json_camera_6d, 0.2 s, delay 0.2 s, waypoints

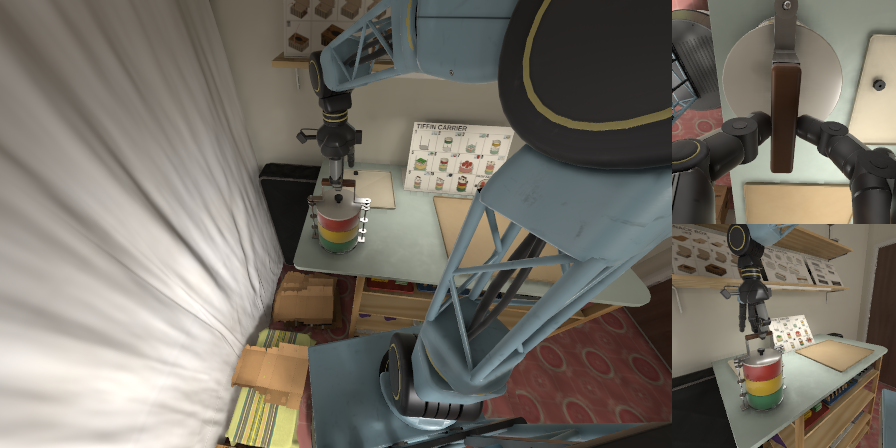R 9 -133 675, 6 66 75, 12 -75 65, 16, tips 0 -21 175, 30 108 170, 0 18 177, -30 95 177. Base. Camera 697, 0 -67 -74
{"arm": {"position": [0.009, -0.133, 0.675], "rotation": [-0.991, -0.053, 0.120, 0.119, -0.751, 0.650], "gripper": 0.016, "thumb": [0.000, -0.021, 0.175], "index": [0.030, 0.108, 0.170], "middle": [0.000, 0.018, 0.177], "ring": [-0.030, 0.095, 0.177]}, "base": [0.000, 0.000, 0.000]}

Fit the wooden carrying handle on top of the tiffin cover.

{"arm": {"position": [0.009, -0.126, 0.683], "rotation": [-0.991, -0.053, 0.120, 0.119, -0.750, 0.651], "gripper": 0.002, "thumb": [0.000, -0.008, 0.171], "index": [0.030, 0.108, 0.170], "middle": [0.000, -0.001, 0.170], "ring": [-0.030, 0.094, 0.177]}, "base": [0.000, 0.000, -0.001]}
